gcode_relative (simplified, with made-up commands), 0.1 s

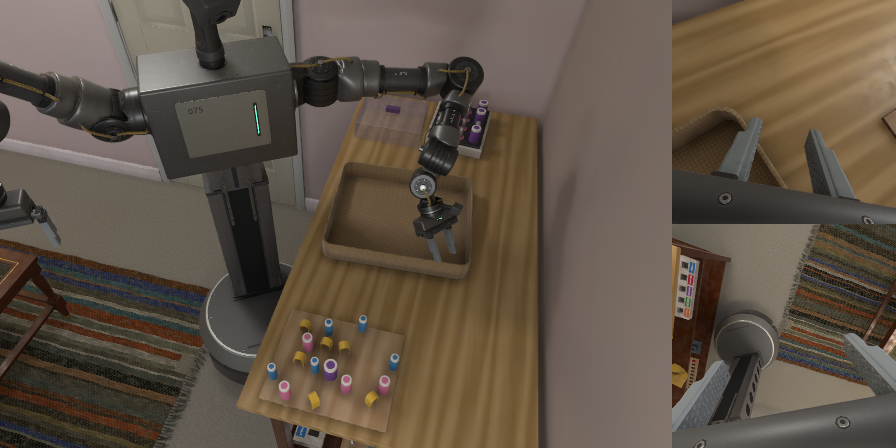R 434 -427 470, 0 0 -100, 0 -100 0, 110. L 459 501 138, 58 17 -80, 28 -96 -1, 43. Base. Camera 1154 -26 1194, -63 19 -75, 29 96 1

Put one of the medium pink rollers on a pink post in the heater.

T1 G91 G1 X-0.4 Y0.5 Z0.3
T2 G91 G1 X8.8 Y-22.9 Z-0.2 A-0.1 B-0.4 C-4.0 S42.7
